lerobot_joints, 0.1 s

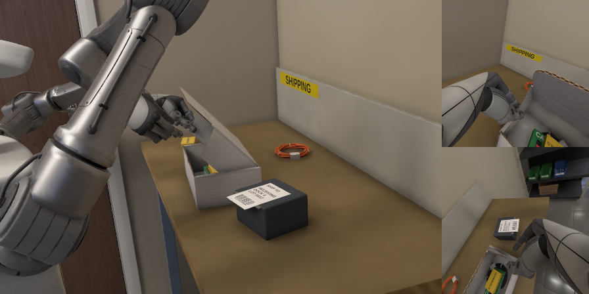R joints 138 33 -90 110 -75 98 42, 448 18 218, 78 17 -60, -15 -89 -43, 15, tips 15 28 134, 16 73 136, 7 47 80, -11 44 71. L joints 55 78 -32 118 -115 61 -79, 622 217 139, 35 -65 -67, -88 -47 -1, 0, tips 16 -37 136, 18 -57 136, 7 -47 74, -11 -44 66. Torso joints 549. Base. Camera -45 -881 506, 53 78 -32, 81 -59 -9
{"right_j1.pos": 137.7, "right_j2.pos": 33.4, "right_j3.pos": -90.2, "right_j4.pos": 109.9, "right_j5.pos": -74.8, "right_j6.pos": 98.3, "right_j7.pos": 41.5, "right_grip.pos": 15, "right_thumb_x.pos": 14.9, "right_thumb_y.pos": 28.4, "right_thumb_z.pos": 134.2, "right_index_x.pos": 16.1, "right_index_y.pos": 72.9, "right_index_z.pos": 135.8, "right_middle_x.pos": 7.0, "right_middle_y.pos": 46.5, "right_middle_z.pos": 79.7, "right_ring_x.pos": -10.7, "right_ring_y.pos": 43.7, "right_ring_z.pos": 71.1, "left_j1.pos": 55.2, "left_j2.pos": 78.5, "left_j3.pos": -31.6, "left_j4.pos": 117.6, "left_j5.pos": -115.4, "left_j6.pos": 60.7, "left_j7.pos": -79.2, "left_grip.pos": 0, "left_thumb_x.pos": 16.2, "left_thumb_y.pos": -37.1, "left_thumb_z.pos": 136.0, "left_index_x.pos": 17.7, "left_index_y.pos": -57.0, "left_index_z.pos": 136.1, "left_middle_x.pos": 7.0, "left_middle_y.pos": -47.1, "left_middle_z.pos": 74.0, "left_ring_x.pos": -10.8, "left_ring_y.pos": -44.4, "left_ring_z.pos": 65.7, "t1.pos": 549.0, "forward.pos": 0.0, "left.pos": 0.0, "turn_left.pos": 0.0}

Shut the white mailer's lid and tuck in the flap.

{"right_j1.pos": 137.9, "right_j2.pos": 33.9, "right_j3.pos": -88.8, "right_j4.pos": 106.4, "right_j5.pos": -71.6, "right_j6.pos": 97.6, "right_j7.pos": 46.5, "right_grip.pos": 15, "right_thumb_x.pos": 14.6, "right_thumb_y.pos": 28.6, "right_thumb_z.pos": 134.2, "right_index_x.pos": 15.8, "right_index_y.pos": 73.2, "right_index_z.pos": 134.9, "right_middle_x.pos": 6.9, "right_middle_y.pos": 46.7, "right_middle_z.pos": 80.0, "right_ring_x.pos": -10.7, "right_ring_y.pos": 43.7, "right_ring_z.pos": 70.3, "left_j1.pos": 55.2, "left_j2.pos": 78.4, "left_j3.pos": -31.7, "left_j4.pos": 117.4, "left_j5.pos": -115.2, "left_j6.pos": 60.6, "left_j7.pos": -79.6, "left_grip.pos": 0, "left_thumb_x.pos": 18.2, "left_thumb_y.pos": -47.2, "left_thumb_z.pos": 133.6, "left_index_x.pos": 18.8, "left_index_y.pos": -49.8, "left_index_z.pos": 134.0, "left_middle_x.pos": 7.0, "left_middle_y.pos": -47.1, "left_middle_z.pos": 74.1, "left_ring_x.pos": -10.8, "left_ring_y.pos": -44.4, "left_ring_z.pos": 65.8, "t1.pos": 548.9, "forward.pos": 0.0, "left.pos": 0.0, "turn_left.pos": 0.0}
